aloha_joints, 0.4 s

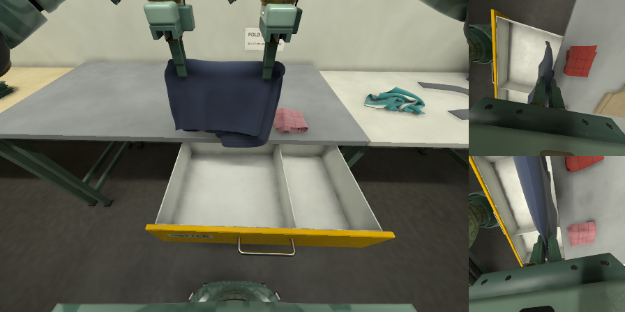R joints 130 11 -101 60 -106 123 -84, 578 -78 1115, -1 1 -100, 100 -1 -1, 8. L joints 123 17 -87 62 156 -136 8, 586 126 1117, -1 -1 -100, 100 0 -1, 8. Torso joints 247. Base. Head 0 50. Camera 183 0 1276, 64 0 -77, 0 -100 0
[2.140, 0.305, -1.525, 1.075, 2.719, -2.377, 0.146, 0.07, 2.261, 0.192, -1.761, 1.045, -1.849, 2.146, -1.464, 0.07, 0.247, 0.000, 0.000, 0.000, 0.000, 0.878]

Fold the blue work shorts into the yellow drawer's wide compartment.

[2.011, 0.391, -1.449, 1.374, 2.385, -2.158, 0.166, 0.04, 2.171, 0.368, -1.695, 1.414, -1.951, 1.908, -1.142, 0.04, 0.247, 0.000, 0.000, 0.000, 0.001, 0.878]
